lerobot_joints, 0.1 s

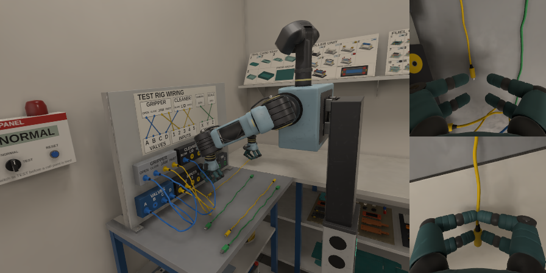R joints 45 53 -61 61 72 -70 17, 499 -444 37, 0 0 -100, 98 -21 0, 0, tips 19 -6 108, 19 6 107, -19 11 107, -19 -11 107. L joints 66 20 -91 76 70 -76 57, 492 66 76, 0 0 -100, -100 3 0, 24, tips 19 20 109, 19 -20 109, -19 -20 109, -19 20 109. Torso joints 861. Base. Camera -185 959 602, 60 -76 -23, -79 -60 -8
{"right_j1.pos": 45.3, "right_j2.pos": 53.0, "right_j3.pos": -61.0, "right_j4.pos": 61.2, "right_j5.pos": 71.5, "right_j6.pos": -70.2, "right_j7.pos": 16.5, "right_grip.pos": 0, "right_thumb_x.pos": 18.6, "right_thumb_y.pos": -6.4, "right_thumb_z.pos": 108.0, "right_index_x.pos": 18.6, "right_index_y.pos": 5.7, "right_index_z.pos": 107.3, "right_middle_x.pos": -18.6, "right_middle_y.pos": 11.3, "right_middle_z.pos": 107.5, "right_ring_x.pos": -18.6, "right_ring_y.pos": -11.2, "right_ring_z.pos": 107.4, "left_j1.pos": 66.2, "left_j2.pos": 20.1, "left_j3.pos": -91.0, "left_j4.pos": 75.9, "left_j5.pos": 70.2, "left_j6.pos": -75.8, "left_j7.pos": 56.8, "left_grip.pos": 22, "left_thumb_x.pos": 18.6, "left_thumb_y.pos": 20.2, "left_thumb_z.pos": 109.2, "left_index_x.pos": 18.6, "left_index_y.pos": -20.0, "left_index_z.pos": 109.1, "left_middle_x.pos": -18.6, "left_middle_y.pos": -19.8, "left_middle_z.pos": 109.2, "left_ring_x.pos": -18.6, "left_ring_y.pos": 19.8, "left_ring_z.pos": 109.3, "t1.pos": 861.1, "forward.pos": 0.0, "left.pos": 0.0, "turn_left.pos": 0.0}

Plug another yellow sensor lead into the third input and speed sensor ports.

{"right_j1.pos": 45.3, "right_j2.pos": 53.0, "right_j3.pos": -61.0, "right_j4.pos": 61.2, "right_j5.pos": 71.6, "right_j6.pos": -70.2, "right_j7.pos": 16.5, "right_grip.pos": 0, "right_thumb_x.pos": 18.5, "right_thumb_y.pos": 6.5, "right_thumb_z.pos": 96.9, "right_index_x.pos": 18.6, "right_index_y.pos": -10.5, "right_index_z.pos": 90.5, "right_middle_x.pos": -18.6, "right_middle_y.pos": -6.8, "right_middle_z.pos": 90.3, "right_ring_x.pos": -18.6, "right_ring_y.pos": 7.2, "right_ring_z.pos": 90.0, "left_j1.pos": 65.2, "left_j2.pos": 18.7, "left_j3.pos": -91.2, "left_j4.pos": 73.4, "left_j5.pos": 69.7, "left_j6.pos": -74.8, "left_j7.pos": 58.0, "left_grip.pos": 22, "left_thumb_x.pos": 18.6, "left_thumb_y.pos": 19.5, "left_thumb_z.pos": 108.4, "left_index_x.pos": 18.6, "left_index_y.pos": -20.0, "left_index_z.pos": 109.4, "left_middle_x.pos": -18.6, "left_middle_y.pos": -20.3, "left_middle_z.pos": 109.6, "left_ring_x.pos": -18.6, "left_ring_y.pos": 19.7, "left_ring_z.pos": 109.7, "t1.pos": 861.0, "forward.pos": 0.0, "left.pos": 0.0, "turn_left.pos": 0.0}
